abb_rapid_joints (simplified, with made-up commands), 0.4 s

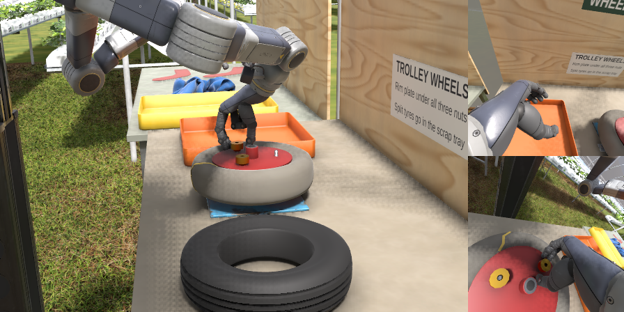R joints 21 66 -93 67 106 -81 -97, 417 -27 108, 0 0 -100, -76 65 0, 36, tips 15 21 125, 24 72 125, 6 73 125, -10 40 65, -22 39 59. L joints 96 30 -68 109 65 -71 18, 463 295 240, 23 -64 -73, -96 -27 -6, 63, tips 15 -8 124, 21 -86 125, 4 -86 125, -12 -87 122, -28 -89 109. Torso joints 717. Base. Camera 285 -1257 457, 9 95 -29, 99 -11 -3
T_ROB_R: MoveAbsJ [20.5,66.4,-92.6,67.2,106.1,-81.4,-97.2], v10, fine, tool0;
T_ROB_R: g_MoveTo 36.2;
T_ROB_R: Set_thumb [15.4,21.3,124.6];
T_ROB_R: Set_index [23.8,72.4,125.3];
T_ROB_R: Set_middle [6.3,72.6,124.8];
T_ROB_R: Set_ring [-10.0,40.5,65.2];
T_ROB_R: Set_little [-21.7,39.1,59.4];
T_ROB_L: MoveAbsJ [95.6,29.8,-68.3,109.0,65.5,-70.9,17.6], v10, fine, tool0;
T_ROB_L: g_MoveTo 63.5;
T_ROB_L: Set_thumb [14.8,-7.6,124.4];
T_ROB_L: Set_index [21.0,-86.1,125.5];
T_ROB_L: Set_middle [4.2,-86.0,125.0];
T_ROB_L: Set_ring [-12.4,-87.3,121.5];
T_ROB_L: Set_little [-28.0,-88.7,109.4];
Set_torso [716.7];
Set_base [0.0,0.0,0.0];

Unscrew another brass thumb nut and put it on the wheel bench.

T_ROB_R: MoveAbsJ [39.4,63.4,-100.1,90.3,89.0,-52.3,-45.5], v300, fine, tool0;
T_ROB_R: g_MoveTo 36.6;
T_ROB_R: Set_thumb [15.5,21.4,124.6];
T_ROB_R: Set_index [23.7,72.4,125.3];
T_ROB_R: Set_middle [6.3,72.7,124.8];
T_ROB_R: Set_ring [-9.9,40.5,65.4];
T_ROB_R: Set_little [-21.3,39.1,58.6];
T_ROB_L: MoveAbsJ [95.4,30.0,-68.1,108.9,65.5,-70.8,17.8], v10, fine, tool0;
T_ROB_L: g_MoveTo 63.8;
T_ROB_L: Set_thumb [15.1,-7.4,124.3];
T_ROB_L: Set_index [21.0,-86.0,125.4];
T_ROB_L: Set_middle [4.2,-85.7,125.0];
T_ROB_L: Set_little [-28.0,-88.7,109.5];
Set_torso [715.8];
